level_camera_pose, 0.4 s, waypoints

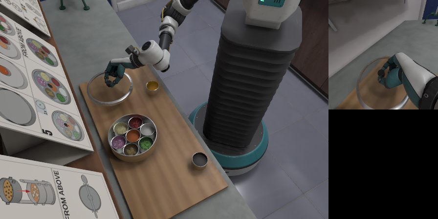R -243 775 716, -49 67 -56, -74 1 67, 8, tips 15 31 123, 16 63 125, 7 44 67, -10 40 59, -21 39 54. Base. Camera 886, -2 80 59, 100 2 0
R439694429451567444426501567008t500500500i500500500m500500500r500500500l500500500 B500500500

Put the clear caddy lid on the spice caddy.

R450691407450567445426500567000t503525490i504475490m500500496r500501498l500501498
